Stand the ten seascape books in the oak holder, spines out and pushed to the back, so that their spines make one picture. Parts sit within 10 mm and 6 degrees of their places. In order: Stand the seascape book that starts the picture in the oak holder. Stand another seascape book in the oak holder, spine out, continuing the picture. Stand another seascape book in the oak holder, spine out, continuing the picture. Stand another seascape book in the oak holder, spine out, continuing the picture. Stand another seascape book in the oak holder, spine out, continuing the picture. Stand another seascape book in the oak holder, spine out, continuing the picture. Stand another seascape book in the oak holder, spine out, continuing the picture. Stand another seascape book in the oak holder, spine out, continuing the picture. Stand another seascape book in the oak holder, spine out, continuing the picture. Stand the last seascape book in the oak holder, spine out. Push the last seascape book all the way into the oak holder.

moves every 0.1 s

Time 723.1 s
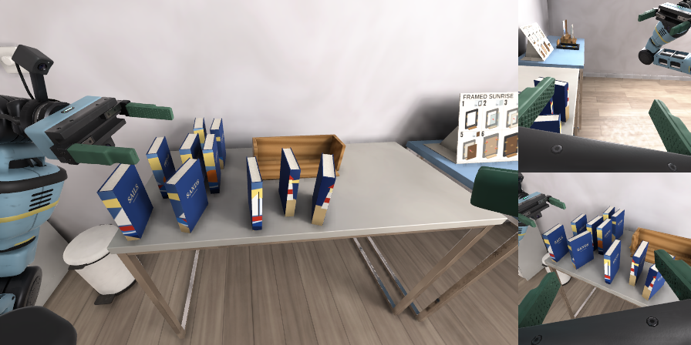C536 R535515281446529579578480560110e615557246 L457532320600507494494512401110e382594289 E520535

hold
hold
L502501501499500501500
L504501502498500502500
L507502503498499504500e500494505
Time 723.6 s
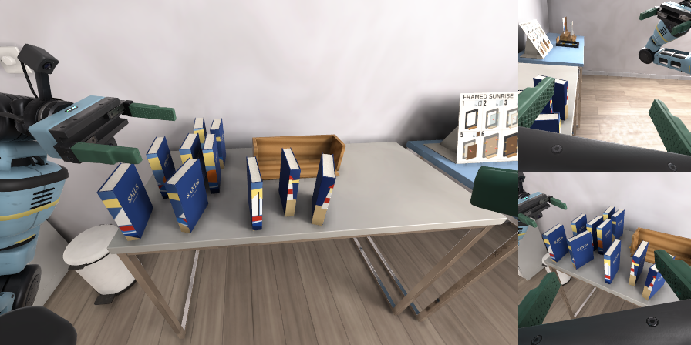C536 R535515281446529579578480560110e615557246 L458532321599509494493510401110e382593289 E520535

L510504505497498506500e501493507
L512505506495498507500e501490509
L513506508494497508500e500488510
L514507509494496510500e500485511
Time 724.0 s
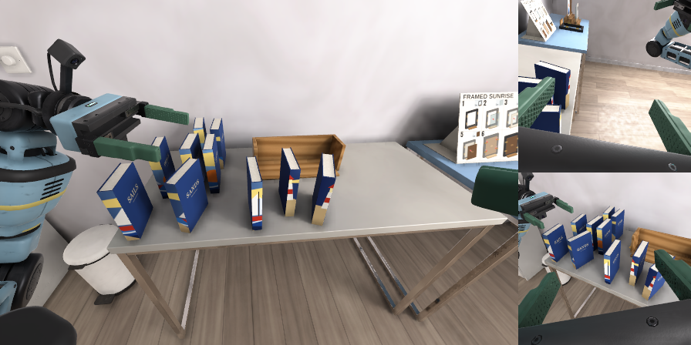C536 R535515281446529579578480560110e615557246 L463534323598518496496503400110e382589293 E520535

L515509511493494511500e500482511
L515510512493493512500e499480511
L514512514493491513500e499479511
L512512516493489514500e498477511
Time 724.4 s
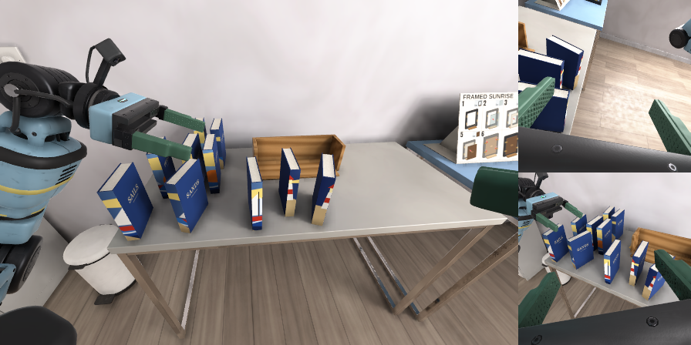C536 R535515281446529579578480560110e615557246 L469539328593536503506493400110e382581298 E520535

L509513518493487514500e497475510
L505514521493485514500e496474508
L501514523493483513500e496474506
L497513524494481513500e494474504
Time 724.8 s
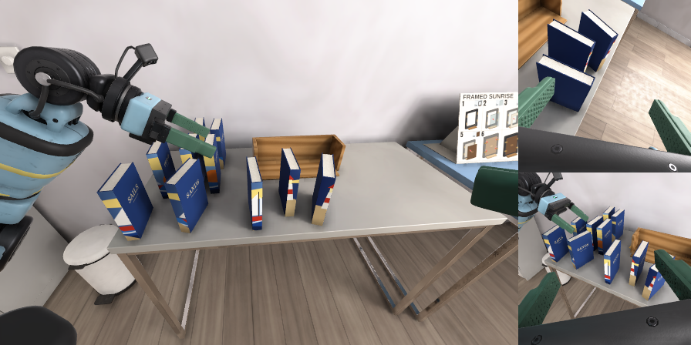C536 R535515281446529579578480560110e615557246 L472546339579558520534486407110e381570301 E520535

L493513525495479512500e495474503
L487511527496478511500e494474501
L482510528497476510500e494475500
L478508528498475509500e494476499
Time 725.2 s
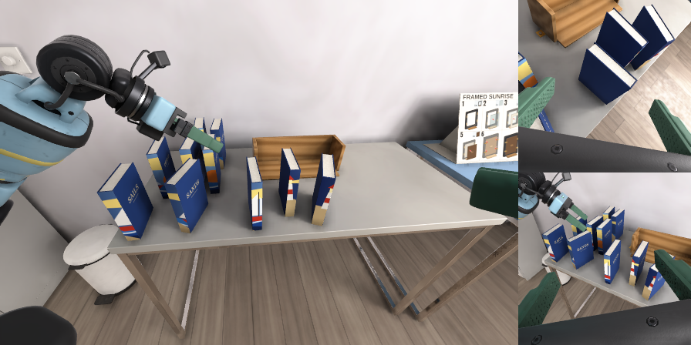C536 R535515281446529579578480560110e615557246 L467550349561570537561488422110e378559302 E520535

L475506527500475507500e492477496
L471504526501476506500e491479494
L468503525501476505500e492482494
L467501523502476504500e493483494
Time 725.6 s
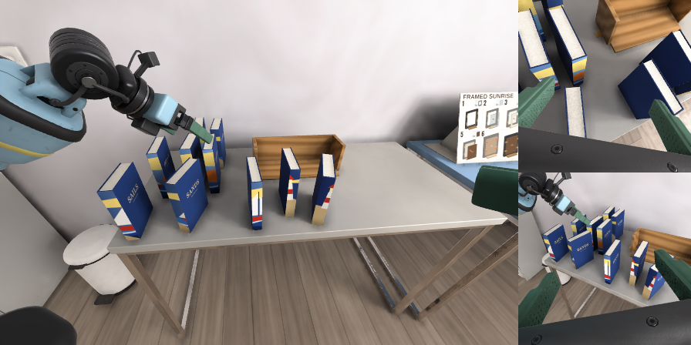C536 R535514281446529579578480560110e615557246 L453552362534575557588496453110e375550300 E520535

L466500521503477503500e491486492
L466499518503479502500e493487493
L468498515503481501500e493489493
L470498513504483500500e493492493
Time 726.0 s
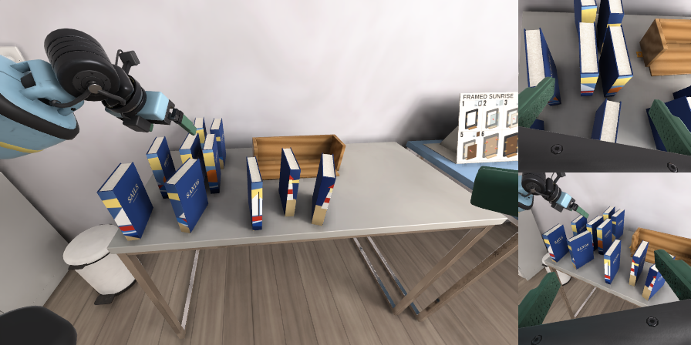C536 R535515281446529579578480560110e615557246 L439552369512572568598500482110e372544297 E520535

Re500500500 L472498511504484500500e494492493
L476498509503487500500e496493494
L480497507503489500500e496495495
L484498505503491500500e497496496
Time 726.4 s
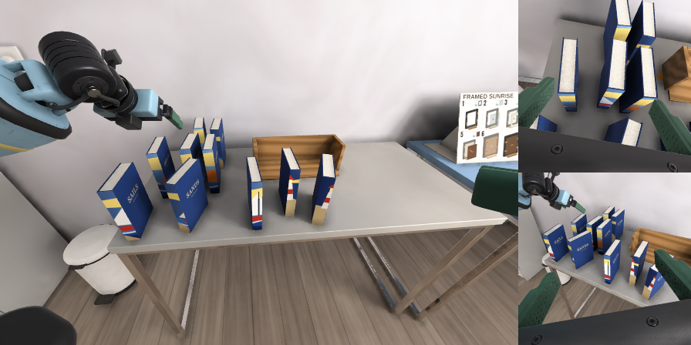C536 R535515281446529579578480560110e615557246 L429551373499569572600500501110e369541294 E520535

L488499503502494500500
L493500501501497500500
hold
hold
hold
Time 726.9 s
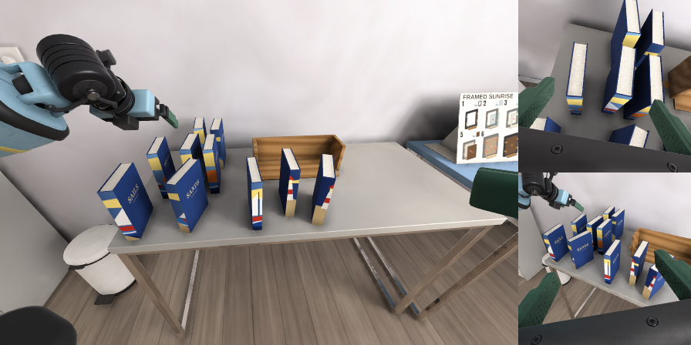C536 R535515281446529579578480560110e615557246 L426551374496568573600500506110e369541293 E520535

B503498501
B511493504
B520486507
B529480510
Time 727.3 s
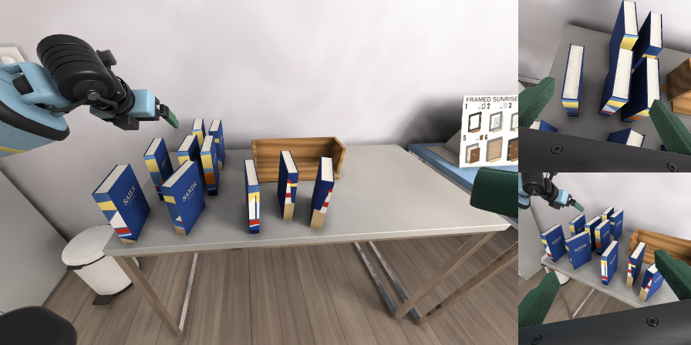C536 R535515281446529579578480560110e616557247 L427551374496568574600499505110e369541294 E520535

B537475513
B543471515
B547468516
B549466517
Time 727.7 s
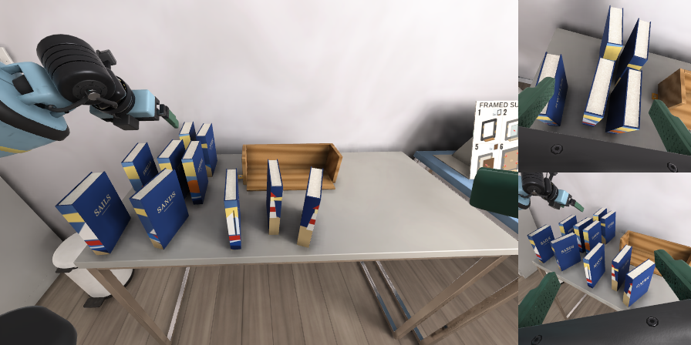C536 R535515281446529579578480560110e615557246 L426551374496568573600500505110e369541293 E520535

B550466518
B550466518
B548468517
B544471515
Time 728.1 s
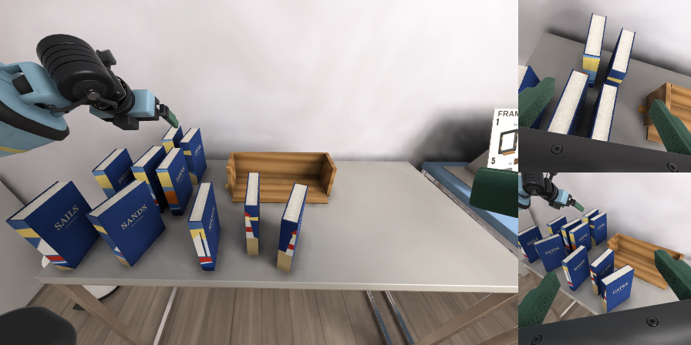C536 R535515281446529579578480560110e615557246 L426551373496568573600500505110e368541293 E520535

B538474513
B530479511
B522484508
B514491505
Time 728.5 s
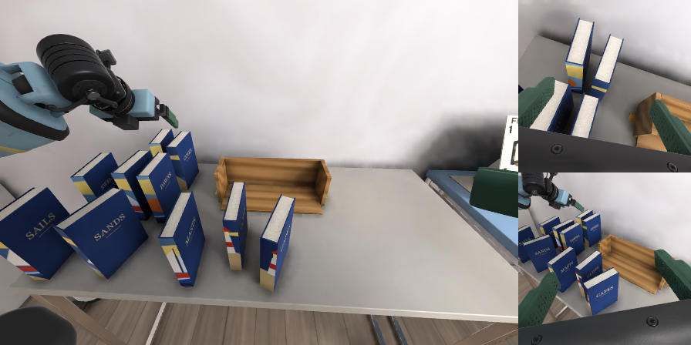C536 R535515281446529579578481560110e614557245 L426551373496568573600500505110e367541293 E520535

hold
hold
hold
hold
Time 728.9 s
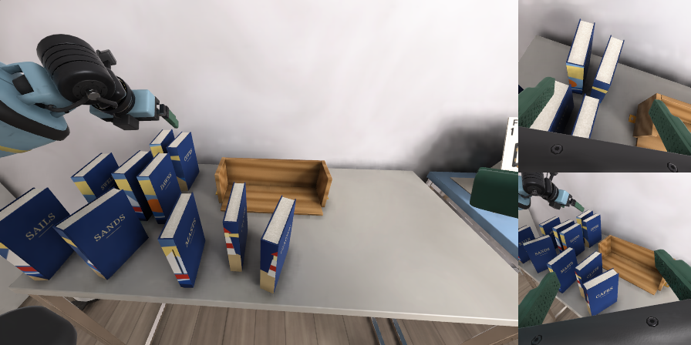C536 R535515281446528579578480560110e615557246 L426551374496568573600500505110e369541294 E520535

hold
hold
hold
hold
E498507
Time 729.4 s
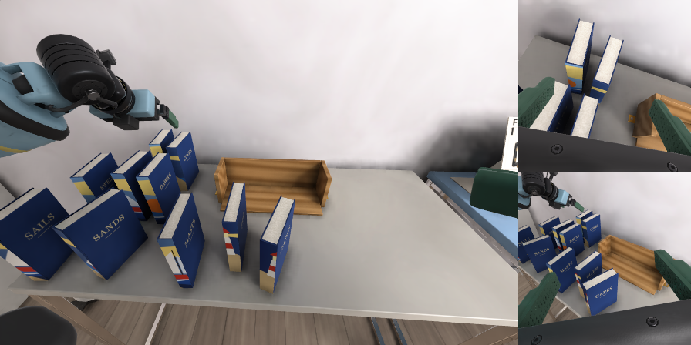C536 R535515281446529579578480560110e615557246 L426551374496568573600500505110e369541293 E520535

E493520
E490531
E491527
hold
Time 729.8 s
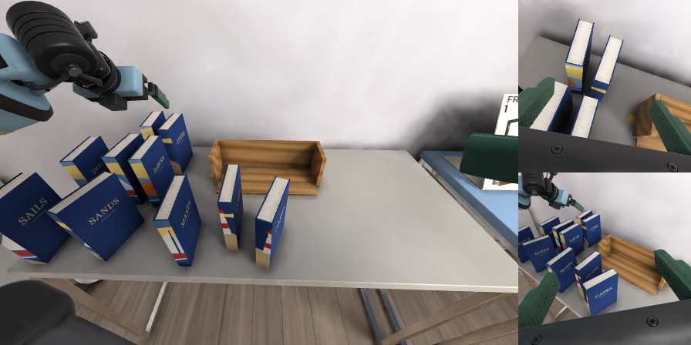C542 R534513283444529578576480562110e614556251 L422549372494568573600500509110e367539290 E518541

hold
hold
hold
hold
hold
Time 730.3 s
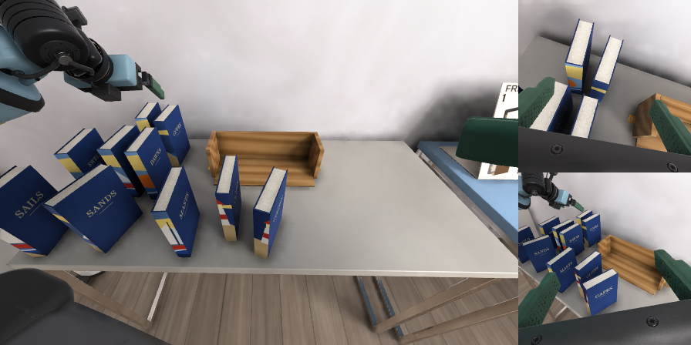C543 R533513283443529577575480563110e614555252 L421549372493568573600500509110e366539289 E517542

R506504503499502500497 L496503507500500500495
R515509507497505500500 L492506517500500500482
R527516512494509501493 L486511530
R537523516492512501486 L480514540500500500486
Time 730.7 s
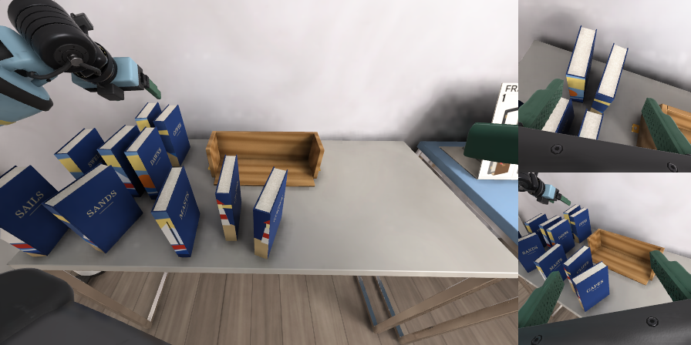C543 R542518287450533580581485556094e617558248 L416552381493568573600500509085e367540290 E517542

R543527519491514501500 L476516546
R544528519491515501492 L476516547500500500487
R545528519491516501500 L476516547
R545528519491516500492 L478515545501500501495
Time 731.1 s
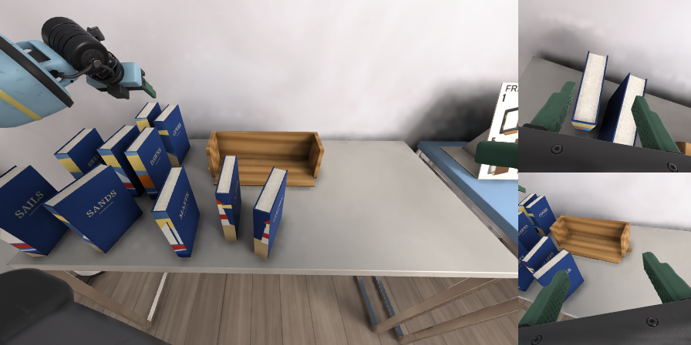C543 R561530295468543584592493538079e623566235 L406559401493569572600500509062e372542296 E517542

R545528519491515500500 L483512534
R545528518491515501493 L489507522
R545528517491516501500 L494502510
R544527517491516501493 L498500503
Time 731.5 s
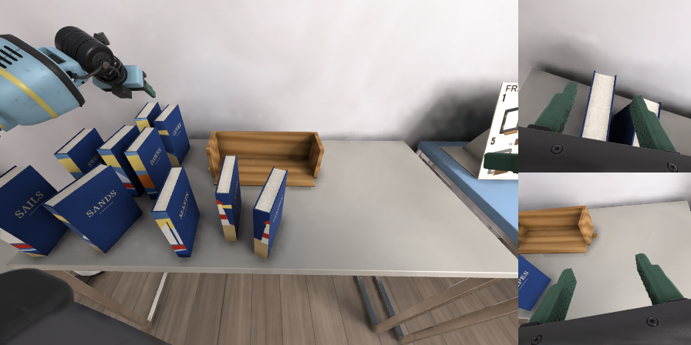C543 R580542303487555583599498517064e626570226 L402562409493568573600500509062e377543300 E517542

R543527517491515501500
R540525515491514500497
R531519511493510500500
R519512507496507500500
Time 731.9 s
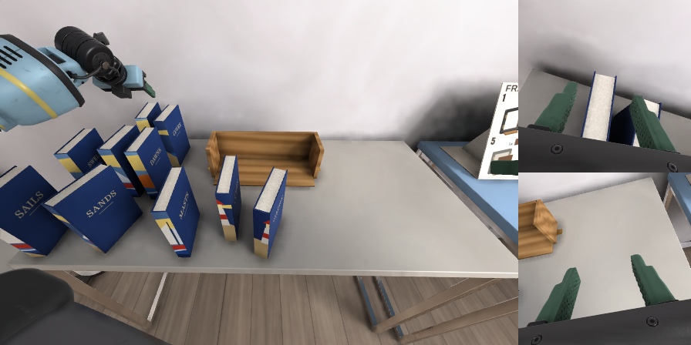C543 R596551309500564577600500500060e627571222 L402562409493568573600500509062e377543300 E517542

R509506504 L500500500
hold
hold
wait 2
L501518498499500499492e497502498
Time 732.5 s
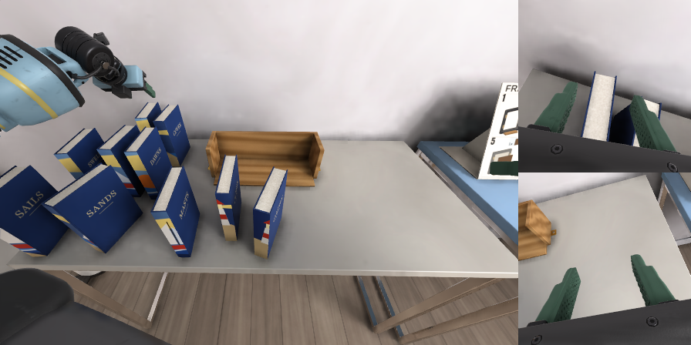C543 R597552310502564577600500498060e627571222 L402562409493568573600500509062e377543300 E517542

L502536496e493508494
L501542499
L501537503
L500526505
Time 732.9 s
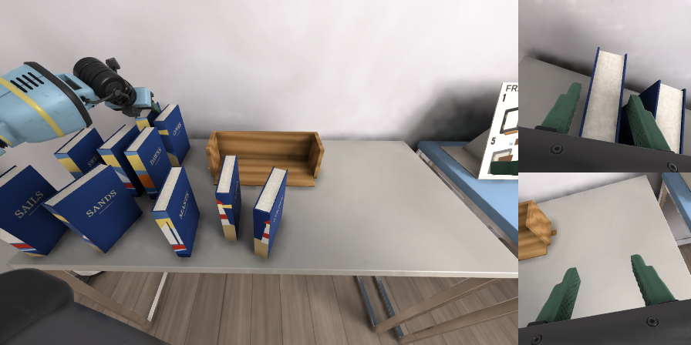C543 R597552310502564577600500498060e627571222 L402576409493569572600499510054e375547299 E517542

L500517503
L500508501
hold
hold
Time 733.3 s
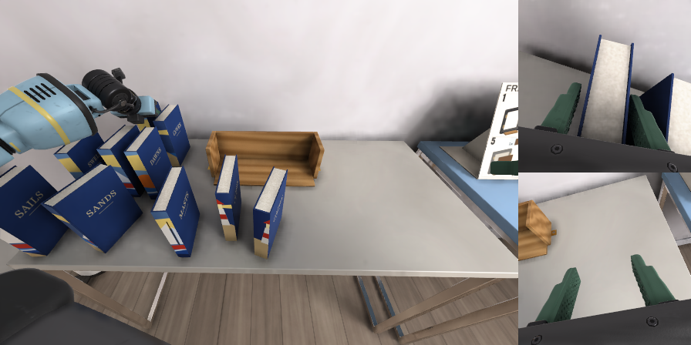C543 R597552310502564577600500498060e627571222 L403582410494568573600499509054e376549299 E517542

L500500500500500500472
hold
hold
hold
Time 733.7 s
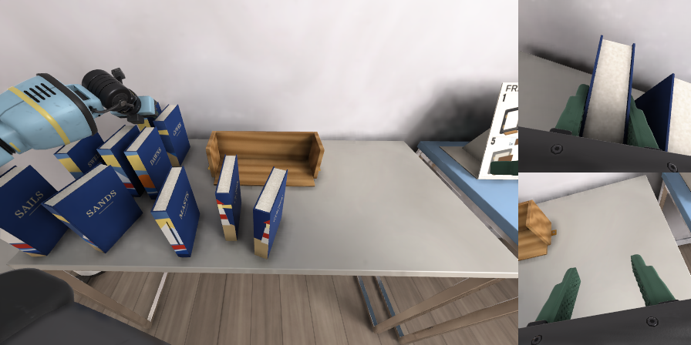C543 R597552310502564577600500498060e627571222 L402582410493568573600500510037e376549299 E517542

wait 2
L501491500
L501480500
L500462501
L500449499
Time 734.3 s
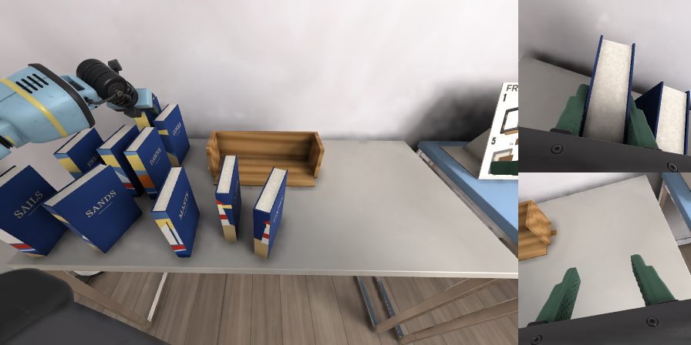C543 R597552310502564577600500498060e627571222 L402575410493569572600499510037e376546299 E517542

L500442498
L500442499e508478506
Re499502501 L500443500e511476506
L502442499e512476506
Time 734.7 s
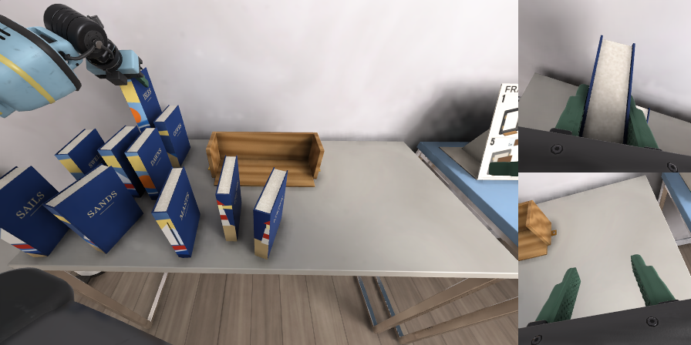C543 R597552310502564577600500498060e627571222 L402554410494569572600499509037e380538302 E517542

L506445497
L514448494
L529468488
L544484482501501499500
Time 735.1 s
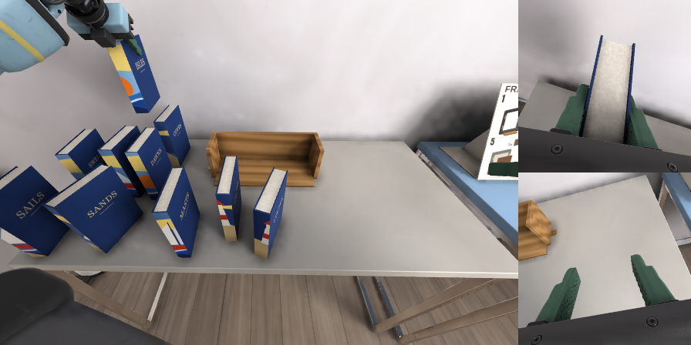C543 R597553310502564577600500498060e627571222 L409531407494569572600499509037e386530305 E517542

L552497480500503499500
L553500479
L552502479500502500500e509496504
L553502479501502500500
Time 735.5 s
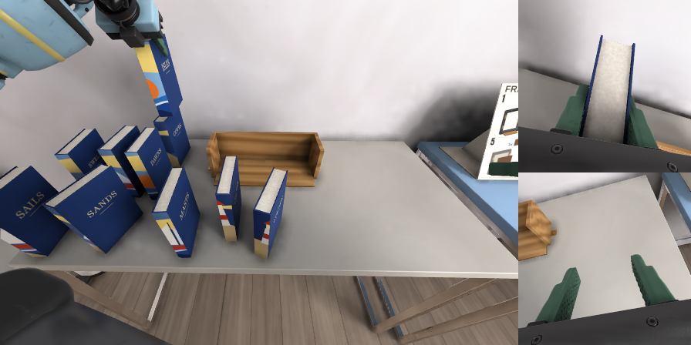C543 R597552310502564577600500498060e627571222 L431531398496569572600499506037e389529306 E517542

L552502478501502500500
L553501478500503499500
L551502479
L552502479500502500500
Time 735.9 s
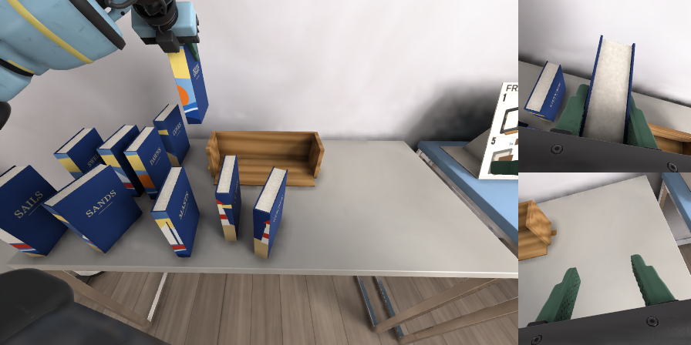C543 R597552310502564577600500498060e627571222 L454532389499569572600498503037e397527310 E517542

L552501479501502500500
R500500499 L552501479501503499500e526494508
L552501479e531492508
L552503480500502500500e533493507
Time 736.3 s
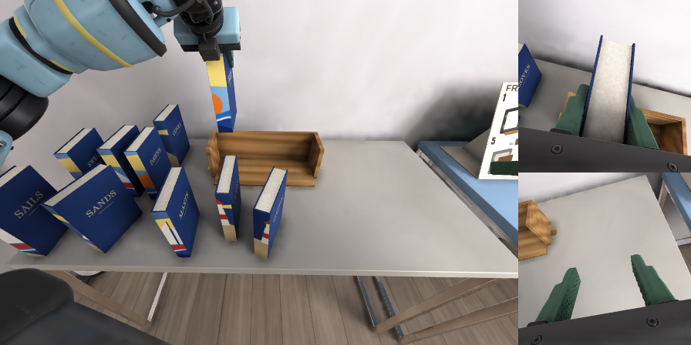C543 R597552310502564576600500498060e627571222 L473533381502568573600497500037e409525314 E517542

L551510483500502500500
L548519487
L545527492500501500500
L542533497
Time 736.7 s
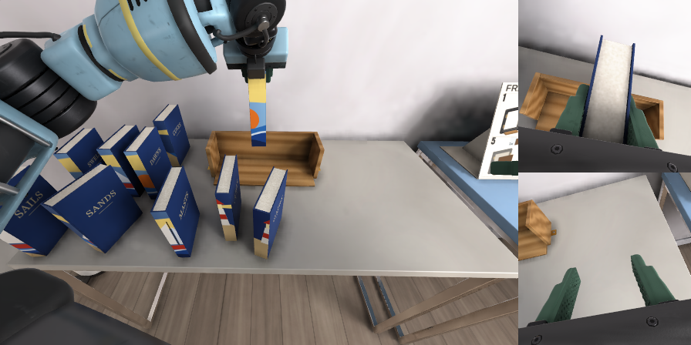C543 R597552310502564577600500498060e627571222 L495540375503569573600498498037e424526317 E517542

L541536498
L540536498
L540536498
L540536498
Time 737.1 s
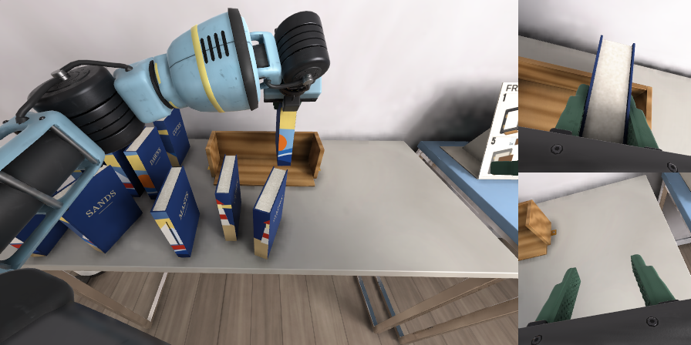C543 R597552310502564577600500498060e627571222 L512556374503569573600498498037e439533318 E517542

L539535499
L536532499
L528525498
L518515498
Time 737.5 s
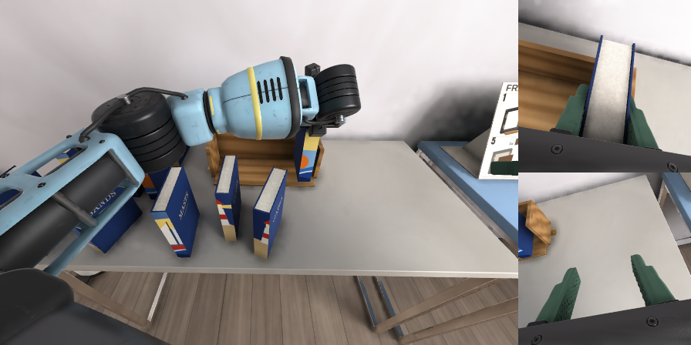C543 R597552310502564576600500498060e626571222 L530572373503569573600498498037e453540316 E517542

L507505499
L502500500
L500498500
hold
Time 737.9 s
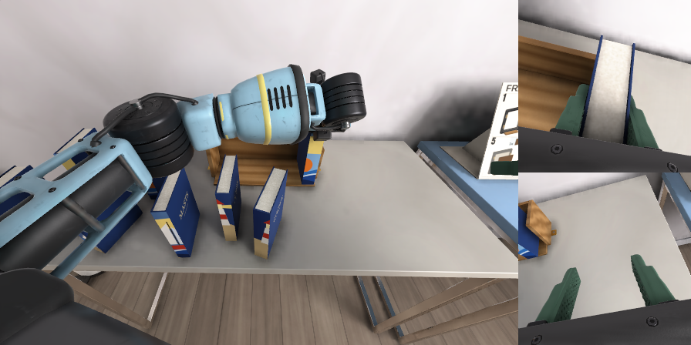C543 R597552310502564577600500498060e627571222 L532574374503569572600498498037e456541316 E517542

hold
hold
L499498499
hold
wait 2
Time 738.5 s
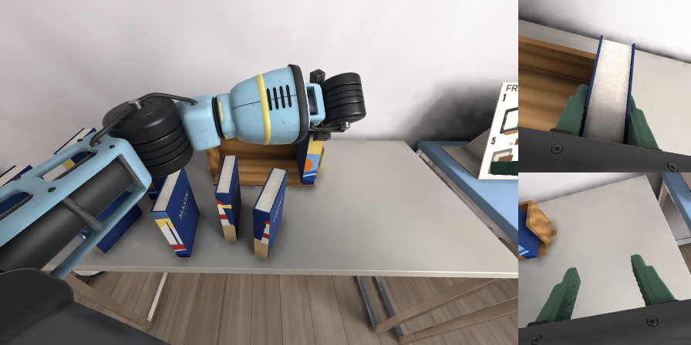C543 R597552310502564577600500498060e627571222 L532574373503569572600498498037e455541316 E517542

L503500503501500500500
L506502507
L509506510501500501500
L511507512
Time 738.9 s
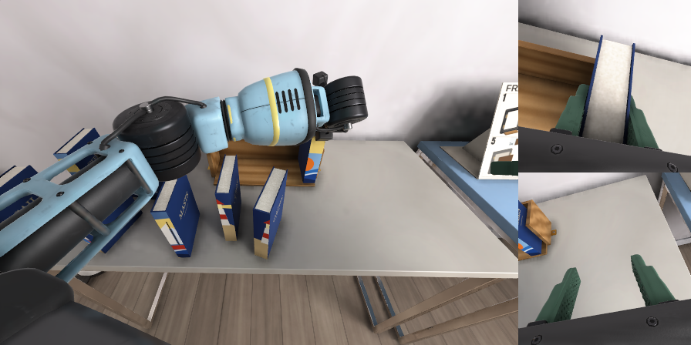C543 R597552310502564577600500498060e627571222 L534576376503568573600498498037e459542315 E517542

L510506511501500501500
L507504508
L505504504
L505506502501500498514
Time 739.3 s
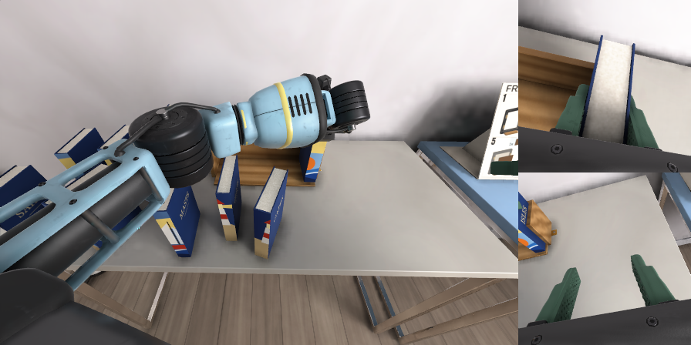C543 R597552310502564577600500498060e627571222 L537579381501568573600500498037e465544313 E517542

L505505501
hold
hold
L499501500500500500500
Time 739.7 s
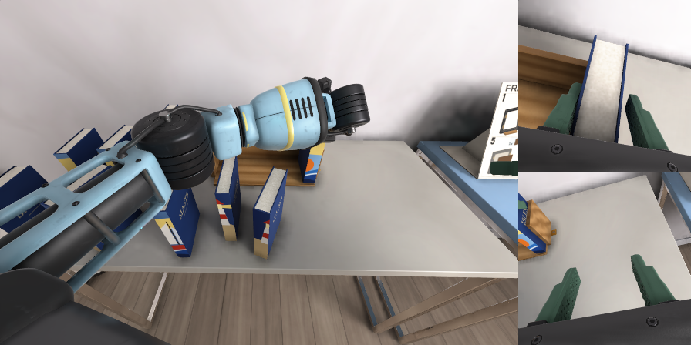C543 R597552310502564577600500498060e627571222 L538580381502567574600499498051e465544312 E517542

hold
hold
hold
hold
L500491498
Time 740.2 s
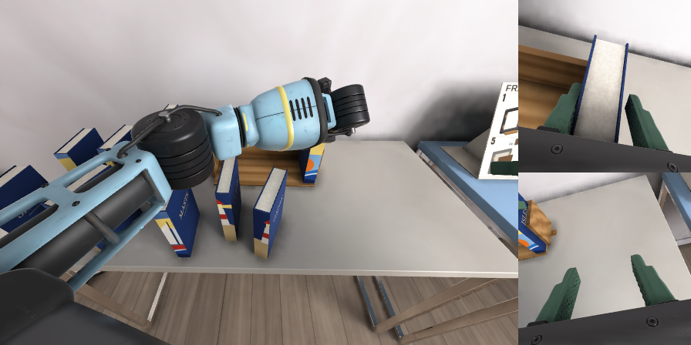C543 R597552310502564577600500498060e627571222 L538580381502567574600499498051e465545312 E517542

L500479496
L500464494
L496459493
L478471491
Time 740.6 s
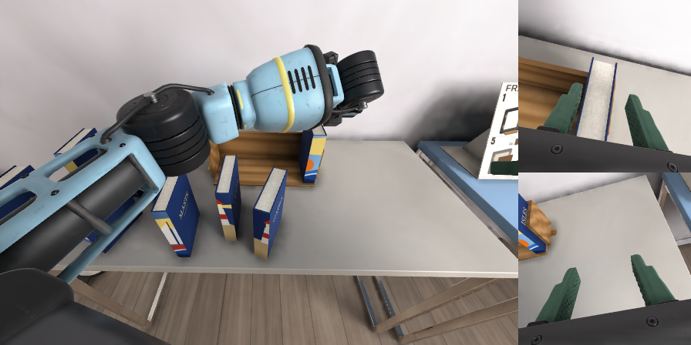C543 R597552310502564577600500498060e626571222 L536565378502567574600499498051e464538312 E517542

L458491491e452492516
L447501492
L445503491499499500500
L446503490
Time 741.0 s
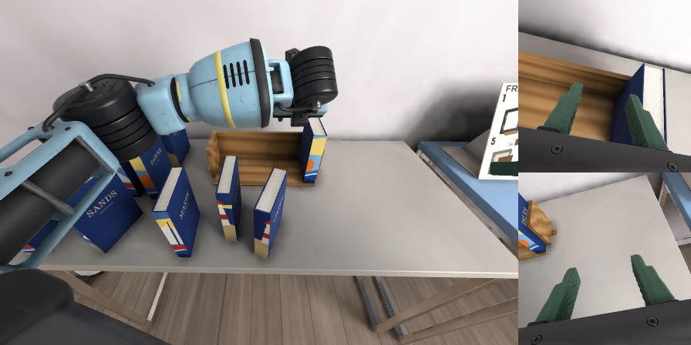C543 R597552310502564577600500498060e627571222 L515565374502567574600499498051e441536318 E517542

L445503490499499500503
L444503490
L444503490
L445503490e447502491
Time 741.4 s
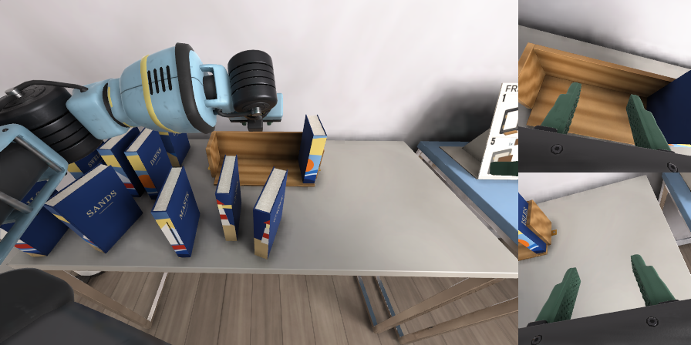C543 R597552310502564577600500498060e627571222 L494565370502568574600499499054e417538318 E517542

L445503490e448501487
L445502490498499501500e449502484
L445502490e450504480
L445502490e451504476
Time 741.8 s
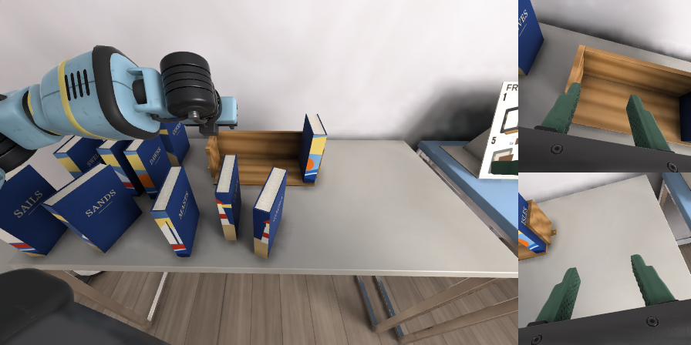C543 R597552309502564577600500498060e627571222 L470565365501569573600500499054e395539311 E517542

L446501490e450502471
L446503490
L446502490499499500500
L445502490
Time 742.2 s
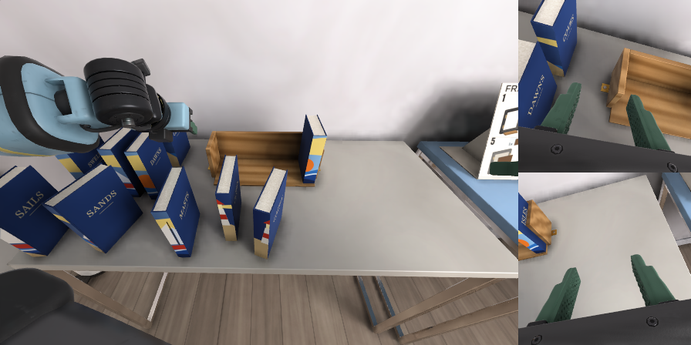C543 R597552310502564577600500498060e627571222 L444567361500569572600499500054e374541298 E517542

L446502490499500500503
L447501490
L450501491
L463501493500499500500
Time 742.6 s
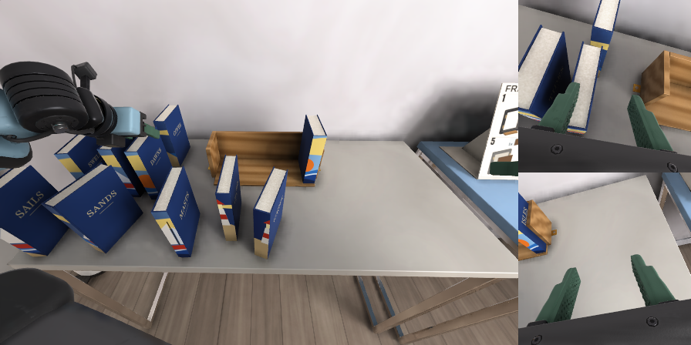C543 R597552310502564577600500498060e627571222 L422567357501569572600499500057e359544279 E517542

L476501496
L489501498
hold
L500500500
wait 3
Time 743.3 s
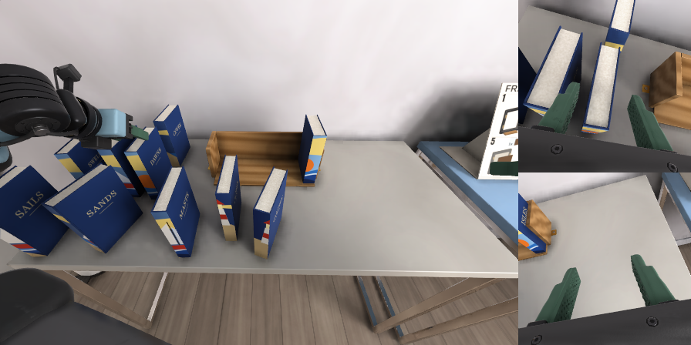C543 R597552310502564577600500498060e627571222 L417567356500569572600499501057e355544273 E517542

L500500501
L501500501
hold
hold
hold
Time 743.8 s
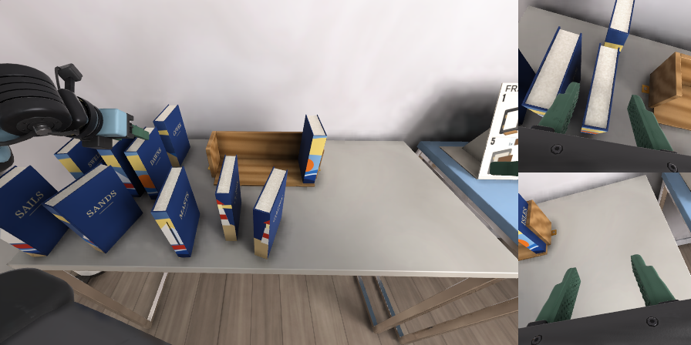C543 R597552310502564577600500498060e627571222 L418567356500569572600499501057e356544273 E517542

L499508504499500501491
L498516508
L499526508
L499532506
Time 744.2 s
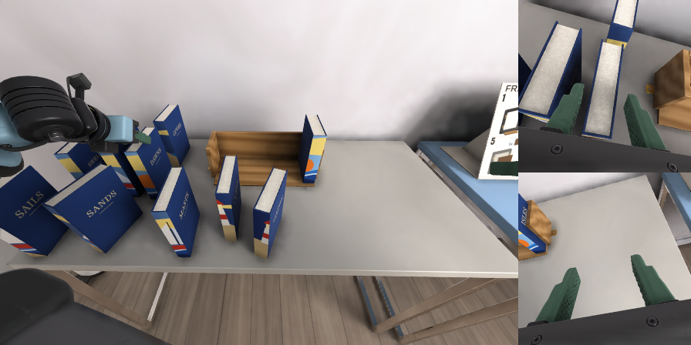C543 R597552310502564577600500498060e627571222 L417574359499570571600500501048e356545274 E517542

L499527504
L500517503
L500507501
L500502500499500500500
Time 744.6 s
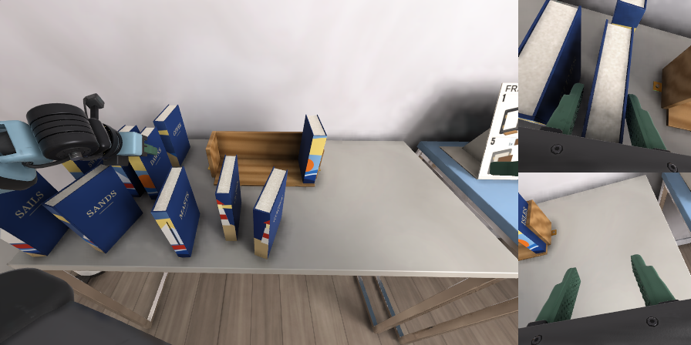C543 R597552310502564577600500498060e627571222 L417582360499570571600500501048e356546274 E517542

L500500500
L500500500500500500473
L500500500
hold
